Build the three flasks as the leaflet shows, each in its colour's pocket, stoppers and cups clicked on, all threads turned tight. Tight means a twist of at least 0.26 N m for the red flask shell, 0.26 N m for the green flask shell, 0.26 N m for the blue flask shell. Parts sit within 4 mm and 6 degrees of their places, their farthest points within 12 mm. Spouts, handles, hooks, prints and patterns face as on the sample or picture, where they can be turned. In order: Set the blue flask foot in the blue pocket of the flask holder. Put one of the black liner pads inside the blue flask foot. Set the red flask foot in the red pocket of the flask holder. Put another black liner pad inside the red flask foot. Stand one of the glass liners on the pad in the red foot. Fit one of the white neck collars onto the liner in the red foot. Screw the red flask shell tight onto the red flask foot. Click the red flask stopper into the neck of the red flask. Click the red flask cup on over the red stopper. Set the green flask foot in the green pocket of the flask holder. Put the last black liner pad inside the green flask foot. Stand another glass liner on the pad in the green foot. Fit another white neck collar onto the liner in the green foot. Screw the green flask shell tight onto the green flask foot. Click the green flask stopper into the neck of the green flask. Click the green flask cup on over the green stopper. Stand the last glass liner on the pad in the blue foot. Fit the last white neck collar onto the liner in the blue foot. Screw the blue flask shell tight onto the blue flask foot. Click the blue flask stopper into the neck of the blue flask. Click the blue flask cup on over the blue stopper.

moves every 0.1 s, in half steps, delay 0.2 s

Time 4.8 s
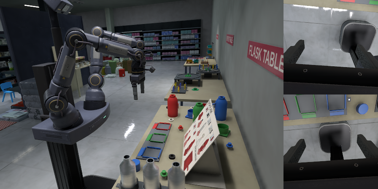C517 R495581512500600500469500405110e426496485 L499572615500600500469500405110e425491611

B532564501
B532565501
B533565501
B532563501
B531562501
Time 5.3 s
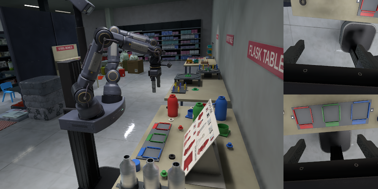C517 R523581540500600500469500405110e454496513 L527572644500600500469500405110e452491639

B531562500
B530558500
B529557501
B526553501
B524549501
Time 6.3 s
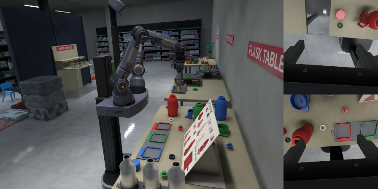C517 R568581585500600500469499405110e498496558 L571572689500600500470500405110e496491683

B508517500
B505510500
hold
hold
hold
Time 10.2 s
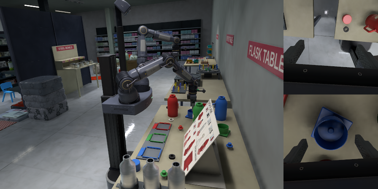C517 R596654615500600500486500401101e542545587 L577572695500600500470500405110e502491690

R497540500
R499522499
R499508499
R499502499
hold
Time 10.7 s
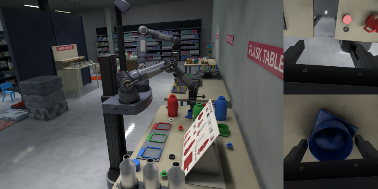C517 R596663615500600500486500401101e544552588 L577572695500600500470500405110e502491690

hold
R497498500500498500475
hold
hold
hold
hold
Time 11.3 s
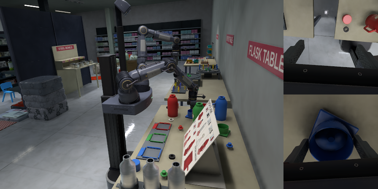C517 R596663615500600500487500401080e544552588 L577572695500600500470500405110e502491690

hold
R499498499500500500494
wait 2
R497492497
R491484494
R473472482
R454466467499496499500
R436468451500494500500
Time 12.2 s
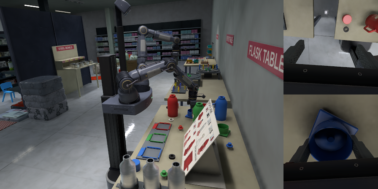C517 R595661614500600500487500401080e543547587 L577572695500600500470500405110e502491690

R420474439500494500500
R417480433500494500500
R416482429500492500500
R420482430500494503500
R420482427499494501500
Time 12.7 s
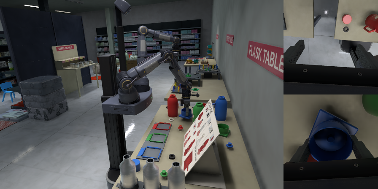C517 R576654599501600500492500400080e537528578 L577572695500600500470500405110e502491690

R423482425500492500500
R425484425500492500500
R425488422499494501500
R428492422499494501500
R431498419500494500500
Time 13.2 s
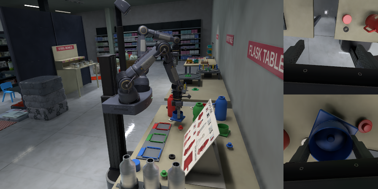C517 R555650579501600500499500400080e530517566 L577572695500600500470500405110e502491690

R432500417500492500500
R432502415499492501500
R435502415499494501500
R438502415500494500500
R439502413500492500500
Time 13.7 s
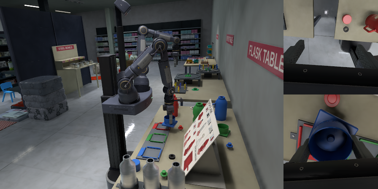C517 R537650557500600500506500400080e525514551 L577572695500600500470500405110e502491690

R444502412500494500500
R444502409500494500500
R446502406499492501500
R448504407499492501500
R449506403500494500500
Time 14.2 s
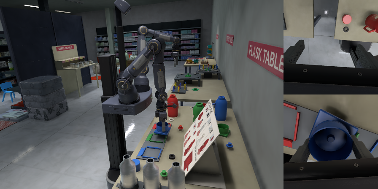C517 R522651533500600500513500401080e515514529 L577572695500600500470500405110e502491690

R453506404499494499500
R453506402499494499500
R456508404500494500500
R459510404499494501500
R468510418500494500500
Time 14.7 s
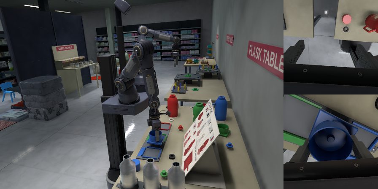C517 R509653507500600500519500402080e492518507 L577572695500600500470500405110e502491690

R478506445
R487502473
R496500490497500500500
hold
R499498501
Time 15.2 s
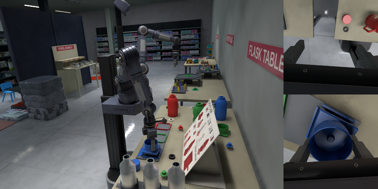C517 R503655491500600500523500403080e481521500 L577572695500600500470500405110e502491690

hold
hold
hold
R500500503
hold
hold
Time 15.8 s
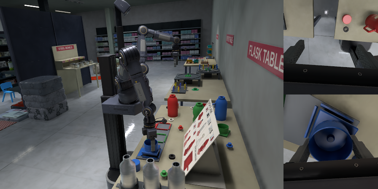C517 R503655491500600499523499403080e481521500 L577572695500600500470500405110e502491690

hold
R499498504
R500498506
R500498506
R499500507
R499508504
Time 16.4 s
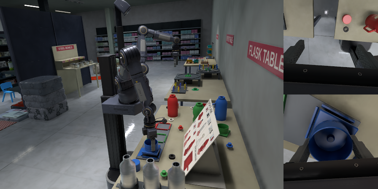C517 R503655492500600499523499403080e482521500 L577572695500600500470500405110e502491690

R499516504
R499518501
R499514499
R499512501
R499508501
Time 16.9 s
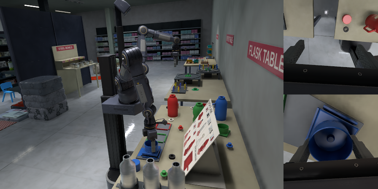C517 R503659492500600499523500403080e485524499 L577572695500600500470500405110e502491690

R499506501
R497506500
hold
R499500501
hold
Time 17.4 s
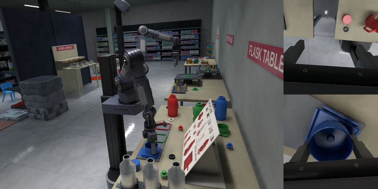C517 R503661492500600500523500403080e486526498 L577572695500600500470500405110e502491690

hold
R499500501500500500512
hold
hold
hold
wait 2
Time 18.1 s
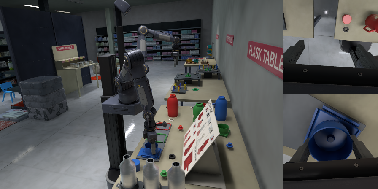C517 R503661493500600500523500403092e486526498 L577572695500600500470500405110e502491690

hold
hold
R500490500
R500478500
R500450500
R503428500501502499500
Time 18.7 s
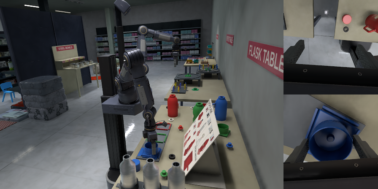C517 R503659492500600499523500403092e485524499 L577572695500600500470500405110e502491690

R517428494501508499500
R537446488500516500500
R559472479500526500500
R573500474500532500500e531522488
R575524472500534500500e545540480
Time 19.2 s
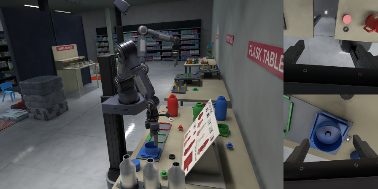C517 R511644490500600500511500401092e479515504 L577572695500600500470500405110e502491690

R569540475500532500500e556550479
R561552478500528500500e558556481
R549554481499522499500e551556482
R531538488499514499500e532538490
R517520494499508499500e518522496
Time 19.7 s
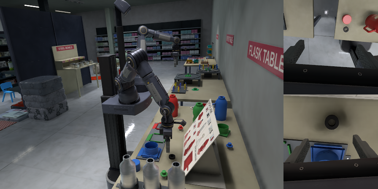C517 R529655483499600500483500401092e493529499 L577572695500600500470500405110e502491690

R504506499e507508498
Re503502500
R499500501
hold
R499500501501500499463
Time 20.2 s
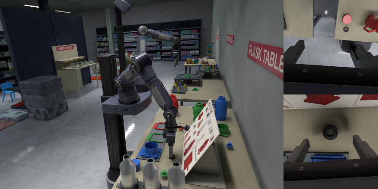C517 R531658482500600500480500402092e495532498 L577572695500600500470500405110e502491690

R499514501
R500530500500500500500
R501538501
R501536501
R499528501
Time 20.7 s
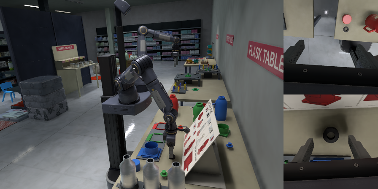C517 R532664482500600500480500402059e497536497 L577572695500600500470500405110e502491690

R500518500
hold
hold
hold
R499498501500500500476
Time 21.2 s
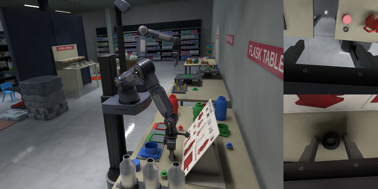C517 R532668482500600500480500402055e499540496 L577572695500600500470500405110e502491690

hold
hold
hold
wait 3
R497500500
hold
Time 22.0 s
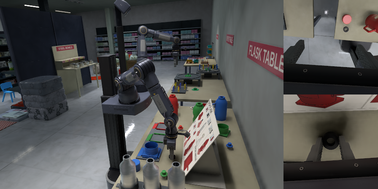C517 R532668482500600500480500402032e499540496 L577572695500600500470500405110e502491690

hold
R497492500
R496480501
R489456506
R477434509
R461422515
R444422521
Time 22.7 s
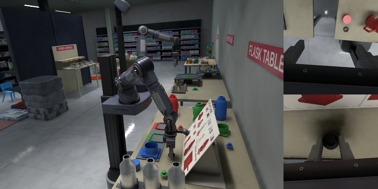C517 R530662483500600500480500402032e495532498 L577572695500600500470500405110e502491690

R427440526
R418466529
R418490529
R425506528
R451510519
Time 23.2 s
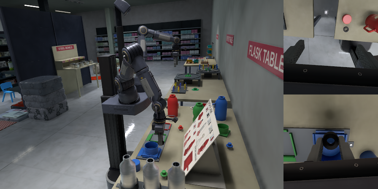C517 R512647489500600500480500402032e482517504 L577572695500600500470500405110e502491690

R470508510
R487502504
hold
hold
hold
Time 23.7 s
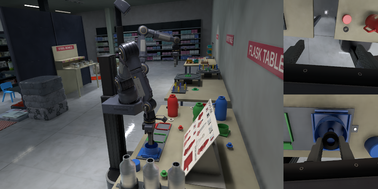C517 R503649492500600500480500402032e480516504 L577572695500600500470500405110e502491690

R499514501
R499530501
R499538501
R499536501
R499532501
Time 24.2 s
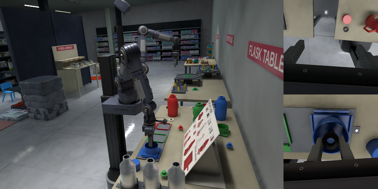C517 R503654493500600500480500402032e484520502 L577572695500600500470500405110e502491690

R497526500
R497522500
R499516501
R500514503
R500512500
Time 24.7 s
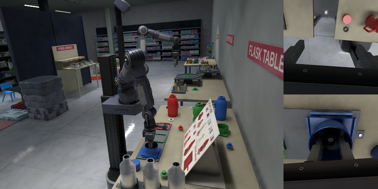C517 R503661493500600500480500402032e488526499 L577572695500600500470500405110e502491690

hold
R499504501500500500497
hold
hold
hold
R499500501500500500504
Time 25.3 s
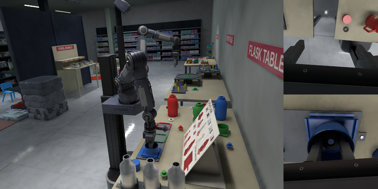C517 R503663493500600500480500402035e490527499 L577572695500600500470500405110e502491690

hold
hold
R499500501500500500510
R499500501500500500506
hold
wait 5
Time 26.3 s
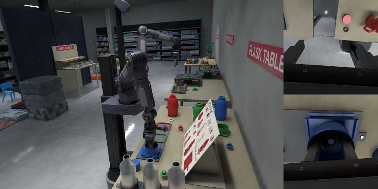C517 R503663493500600500480500402041e490528499 L577572695500600500470500405110e502491690

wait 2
R499490501 L503504497500500500491
R499476501 L510512490
R499444501500498500500 L527530476500502500500
R503416503500496500500 L542548463
R517402505500486500500 L552562453500502500500
R528396511501474499500 L556568448500504500500
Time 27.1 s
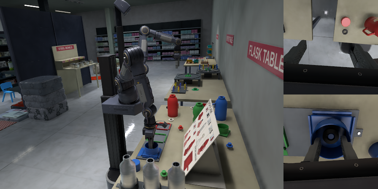C517 R503652493500600500481500402041e483518503 L582578689500600500469500405101e509492690

R541396515501464499500 L557572447
R547402518500456500500 L556572448499502499500
R553400518500452500500 L557574447
R554400519500452500500 L556576451500504497500
R555400518500452500500 L555578450
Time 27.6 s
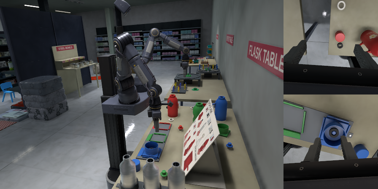C517 R515625496500600500516500401041e472503516 L598598675499600500467500406101e533499688

R554402519500452500500 L553576451
R550410518500456500500 L552576453500502500500
R544420515501460499500 L552578453500504500500
R530446510501474499500 L550580454
R514470505500486500500 L549582453499502499500
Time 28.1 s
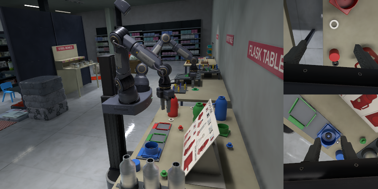C517 R529599501500600500555499417041e467497524 L614620661499600500464500407101e555514681

R506488503500494500500 L547582454500502497500
L548580457500502497500
L545576460
L539568466500502500500
L525546477
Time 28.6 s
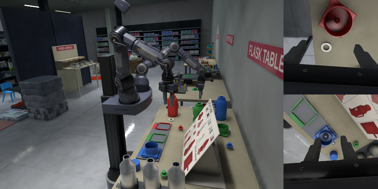C517 R532595502501600500561500421041e467497525 L627642649500600500463500407101e571534671

L511520489
R496498501 L503506497
hold
hold
hold
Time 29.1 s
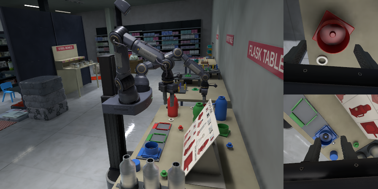C517 R531595502501600500561500421041e467497525 L631649646500600500462500407101e574541667

hold
hold
L497496500
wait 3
L499522496
L500544492
L498556493
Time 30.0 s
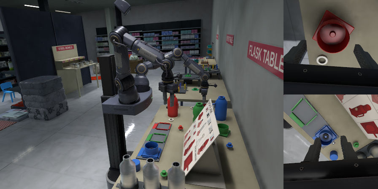C517 R531595502501600500561500421041e467497525 L631649645500600500462500407101e575542667

L499552499
L497538500
L499522501499502499500
L499510501
hold
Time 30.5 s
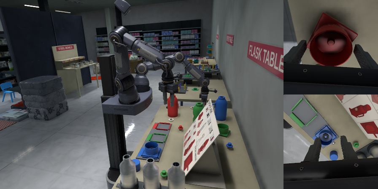C517 R531595502501600500561500421041e467497525 L631662644500600500462500408101e577551665

hold
L499498501500500500475
hold
hold
hold
hold
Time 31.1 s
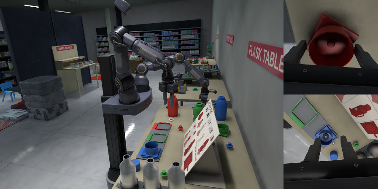C517 R531595502501600500561500421041e467497525 L631663644500600500461500408091e577551665

hold
hold
L497498500500498500493
L497498500500500500504
hold
hold
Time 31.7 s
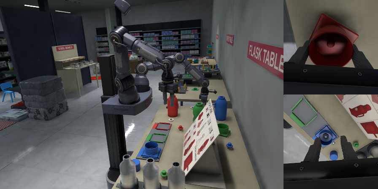C517 R531595502501600500561500421041e467497525 L631663644500600500462500408081e577551665

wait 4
L497490500
L494478497
L483454489501504499500
L466434478500510500500
L446426464500516500500
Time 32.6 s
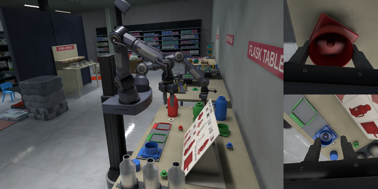C517 R531595502500600500561500421041e467497525 L629658643500600500460500408081e576546665

L430432454500520500500e469426495
L424440449500522500500
L420446447499524501500
L416446443499526501500
L416446443501526501500
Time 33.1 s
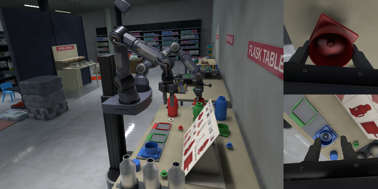C517 R531595502500600500561500420041e467497525 L611641631501600500444500417081e567526663

L417446445501524501500
L419448446500524500500
L417450447500524500500
L416454446500524500500
L417472445499524501500
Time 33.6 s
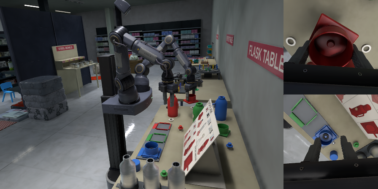C517 R531595502500600500561500421041e467497525 L588627615501600500426501433081e555511658

L414496442499526501500
L416524443501526501500
L420544447500524500500
L419554446499524501500
L419554449499524501500
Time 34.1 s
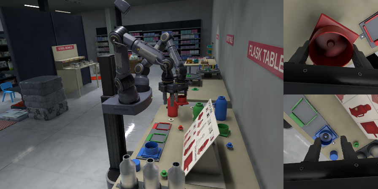C517 R531595502500600500561500420041e467497525 L566629600500600500412500453081e551509646

L419554449500524500500
L417556447500524500500
L420556447499524499500
L422556449497524500500e475540414
L426550453499522501500e474542424
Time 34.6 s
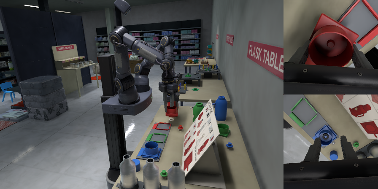C517 R531595501501600500561500421041e467497525 L544644585500600500403500474081e546517622

L434544458500518500500e469538434
L456528471500512500500e477526455
L476514485499508501500e487514476
L490504496e496506493
Le500502500
